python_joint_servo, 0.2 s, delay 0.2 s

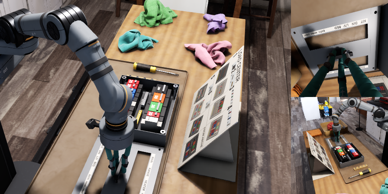R joints -9 38 59 79 -13 49 -72, 606 -198 880, 0 0 -100, -50 87 0, 22. Torso joints 827. Base. Camera 836 -934 1837, -15 75 -65, 97 22 3
arm.servo_j([-0.151, 0.668, 1.024, 1.375, -0.223, 0.861, -1.263])
arm.gripper.move(0.022)
torso.move(0.827)
base.move(0.000, 0.000, 0.000)

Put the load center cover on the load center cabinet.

arm.servo_j([-0.126, 0.629, 0.851, 1.395, -0.276, 1.038, -1.301])
arm.gripper.move(0.000)
